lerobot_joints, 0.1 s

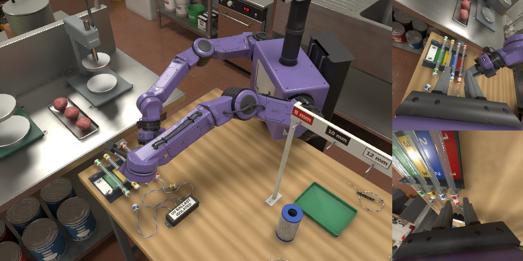R joints 102 -10 67 46 123 63 76, 590 188 56, 6 57 -82, -77 -50 -39, 27. L joints 125 1 -37 52 111 -114 138, 658 282 190, 20 -69 -70, -77 -55 32, 34. Torso joints 650. Base. Camera 569 993 1015, -12 -69 -71, -98 18 -2
{"right_j1.pos": 102.5, "right_j2.pos": -9.6, "right_j3.pos": 66.7, "right_j4.pos": 45.6, "right_j5.pos": 122.9, "right_j6.pos": 63.0, "right_j7.pos": 76.1, "right_grip.pos": 29, "left_j1.pos": 125.3, "left_j2.pos": 1.3, "left_j3.pos": -37.4, "left_j4.pos": 51.9, "left_j5.pos": 111.4, "left_j6.pos": -114.4, "left_j7.pos": 138.4, "left_grip.pos": 37, "t1.pos": 650.4, "forward.pos": 0.0, "left.pos": 0.0, "turn_left.pos": 0.0}

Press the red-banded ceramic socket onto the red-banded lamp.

{"right_j1.pos": 105.3, "right_j2.pos": -5.8, "right_j3.pos": 66.5, "right_j4.pos": 52.1, "right_j5.pos": 124.0, "right_j6.pos": 61.1, "right_j7.pos": 78.1, "right_grip.pos": 29, "left_j1.pos": 126.3, "left_j2.pos": 3.1, "left_j3.pos": -33.8, "left_j4.pos": 51.6, "left_j5.pos": 106.5, "left_j6.pos": -112.2, "left_j7.pos": 137.9, "left_grip.pos": 37, "t1.pos": 649.8, "forward.pos": 0.0, "left.pos": 0.0, "turn_left.pos": 0.0}
